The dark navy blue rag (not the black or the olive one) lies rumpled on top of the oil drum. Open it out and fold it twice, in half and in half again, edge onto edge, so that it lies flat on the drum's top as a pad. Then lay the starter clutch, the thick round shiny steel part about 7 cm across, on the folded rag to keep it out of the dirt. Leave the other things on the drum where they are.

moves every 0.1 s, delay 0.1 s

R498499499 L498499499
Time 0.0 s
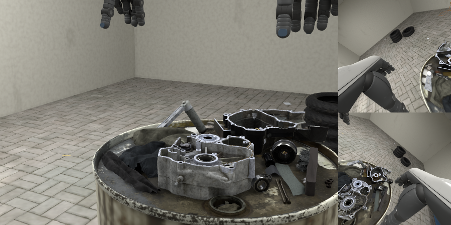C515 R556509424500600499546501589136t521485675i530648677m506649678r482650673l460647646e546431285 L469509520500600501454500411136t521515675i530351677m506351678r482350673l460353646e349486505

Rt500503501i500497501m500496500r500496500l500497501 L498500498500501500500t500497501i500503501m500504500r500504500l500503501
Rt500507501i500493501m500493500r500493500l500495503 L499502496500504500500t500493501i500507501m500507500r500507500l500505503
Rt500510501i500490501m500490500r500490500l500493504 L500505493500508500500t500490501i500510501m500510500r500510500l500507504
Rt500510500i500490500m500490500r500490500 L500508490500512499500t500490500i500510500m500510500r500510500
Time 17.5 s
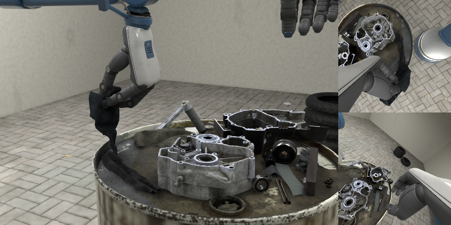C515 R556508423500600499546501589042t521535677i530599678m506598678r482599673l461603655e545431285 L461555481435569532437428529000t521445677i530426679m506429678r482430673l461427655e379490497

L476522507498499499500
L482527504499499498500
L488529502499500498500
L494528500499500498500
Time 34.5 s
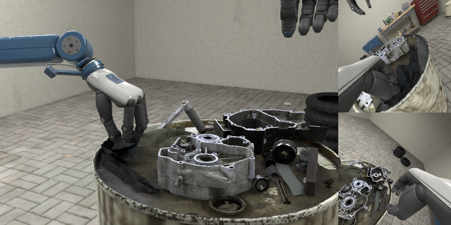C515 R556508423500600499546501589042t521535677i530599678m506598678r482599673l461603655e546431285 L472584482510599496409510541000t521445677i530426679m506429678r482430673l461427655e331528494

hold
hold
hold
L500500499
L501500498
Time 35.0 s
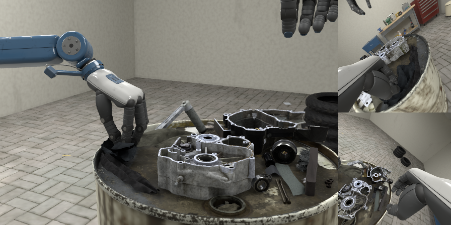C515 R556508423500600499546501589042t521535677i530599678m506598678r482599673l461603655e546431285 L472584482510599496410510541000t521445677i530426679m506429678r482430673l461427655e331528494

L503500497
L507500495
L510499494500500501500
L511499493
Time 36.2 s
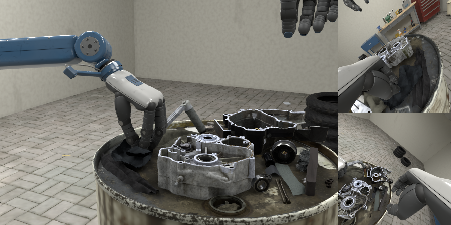C515 R556508423500600499546501589042t521535677i530599678m506598678r482599673l461603655e546431285 L484584476507600497409507540000t521445677i530426679m506429678r482430673l461427655e344529493

L508499495
L506499496500500500500
L503500497
hold
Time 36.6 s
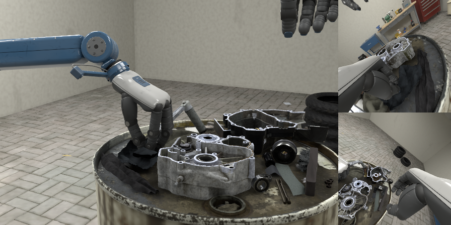C515 R556508423500600499546501589042t521535677i530599678m506598678r482599673l461603655e546431285 L488584474506600497409507541000t521445677i530426679m506429678r482430673l461427655e349529492

L499499499
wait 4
L498499500t502488496i499509497m500501499r500498500l500498500
L497499501501500500500t501499498i500497499m500491500r499489501l499491501
L497499501501500501500t501514500i500484501m500478502r499478501l498480501
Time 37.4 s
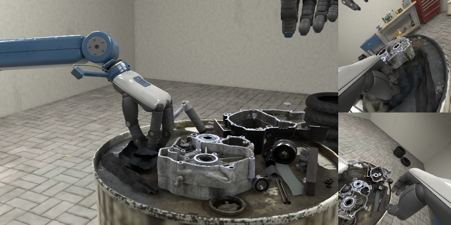C515 R556508423500600499546501589042t521535677i530599678m506598678r482599673l461603655e546431285 L488584474506600497409507541000t521445677i530426679m506429677r482428673l461426655e349529492

L496499501t501520500i500478500m500481500r500475501l499478500
L496499501500500501500t500518501m500485500r501485499l501484499
L495499501501500502500t499511500i500487498m500492500r501494499l502491499
L496499501t499508500i500491498
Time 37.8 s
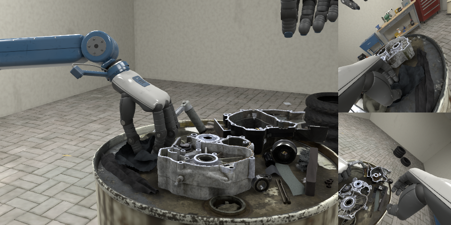C515 R556508423500600499546501589042t521535677i530599678m506598678r482599673l461603655e546431285 L487584474505600498409506541031t522460676i530407679m506408677r482404674l460403656e349528492

L496499501501500501500m500497500r500499500
L496500501501500501500t500500501
L495499501t500495500i500498501m500501500r500502500l500502500
L495499501501500502500t501490499i500502501m500503500r500503500l500504500
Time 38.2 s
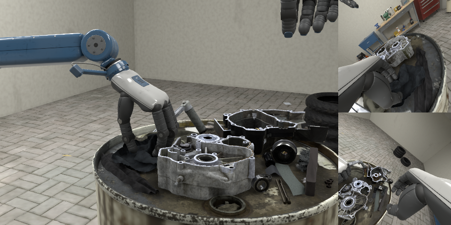C515 R556508423500600499546501589042t521535677i530599678m506598678r482599673l461603655e546431285 L486584475503600499409503541045t521467676i530399677m506403678r483402673l461399655e349527493

L496499501t501487497i500505500m500504499
L497499501t501489498i500506499m500504499r500502500
L496499501500500501500t500496499r500502500l500502500
Lt500502501i500501500r500503500l500502500
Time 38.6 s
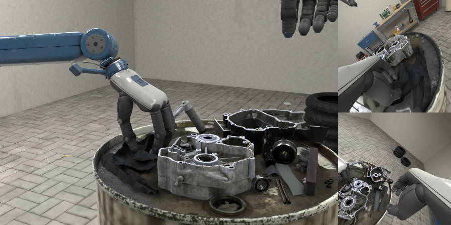C515 R556508423500600499546501589042t521535677i530599678m506598678r482599673l461603655e546431285 L484585476501600500409501541026t522452674i530403677m506407677r483406673l461403655e348526493

L498499500t499504501i500499500l500502500
Lt499511502i500500501m500496501r500496500l500496500
Li500499501m500495501r500494500l500495500
hold
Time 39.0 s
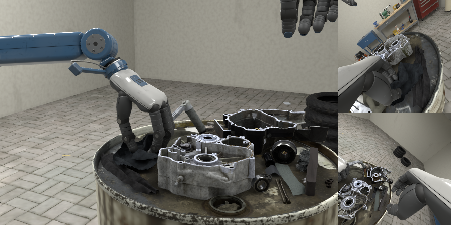C515 R556508423500600499546501589042t521535677i530599678m506598678r482599673l461603655e546431285 L484585476500600500409500541034t521460676i530403678m506406677r483405673l461402655e348526494

Ll500498500
hold
Lm500499500
hold
L499498499t500503500i500497500m500495500r500497500l500497500
L498495499t500507500i500492500m500491500r500494500l500494500
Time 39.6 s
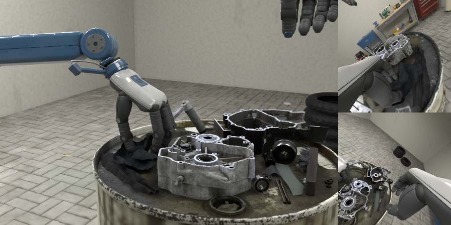C515 R556508423500600499546501589042t521535677i530599678m506598678r482599673l461603655e546431285 L484584476500600500409500541041t521464677i530402678m506402678r483401673l461399655e348526494

L498491499500501499500t500510500i500489500m500487500r500491500l500491500
L498487500t500511500i500490500m500490500r500490500l500490500
L498484499499500498500t500511500i500491500m500492500r500489500l500490500
L498483499499500497500t500511500i500491500m500492500r500489500l500489500
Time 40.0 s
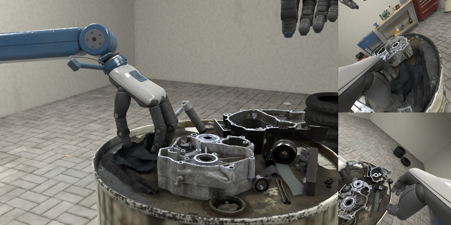C515 R556508423500600499546501589042t521535677i530599678m506598678r482599673l461603655e546431285 L484581476501600500409501541064t521476677i530390678m506389678r483391673l461388655e348525494

L498484497499500496500i500493500
L498486494498500496500m500496500
L498490490497500495500
L499494486497500493500
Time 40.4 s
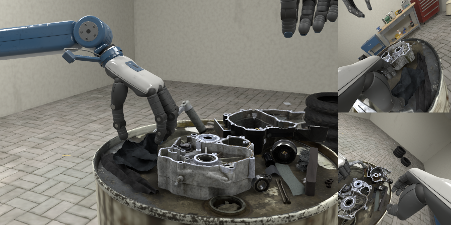C515 R556508423500600499546501589042t521535677i530599678m506598678r482599673l461603655e546431285 L484575473508600497409509541081t521485677i530382678m505382678r483382673l461378655e344526494

L499496484496500492500
L499496484496500492500
L499496484496500492500
L499496484497500493500
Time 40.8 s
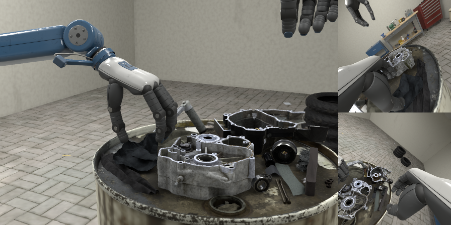C515 R556508423500600499546501589042t521535677i530599678m506598678r482599673l461603655e546431285 L485573466519598492411521540081t521485677i530382678m505382678r483381673l461378655e339531492

L499497486497500494500
L499498490498500495500
L499499494498500497500
hold
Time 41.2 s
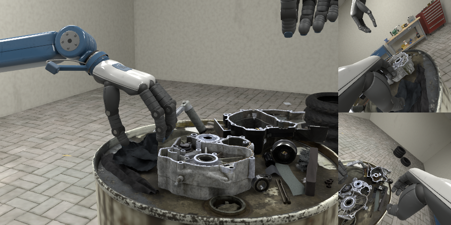C515 R556508423500600499546501589042t521535677i530599678m506598678r482599673l461603655e546431285 L485572462526596489413528540081t521485677i530382678m506382678r483381673l461378655e336534490

hold
L499502499
L500505499
L501510499
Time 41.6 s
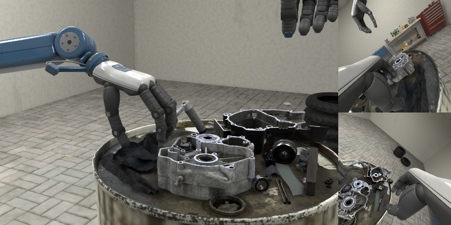C515 R556508423500600499546501589042t521535677i530599678m506598678r482599673l461603655e546431285 L486573462526596488413529539081t521485677i530382678m506382678r483381673l461378655e336536489

L501513499
L501512499
L500507500
L500502500
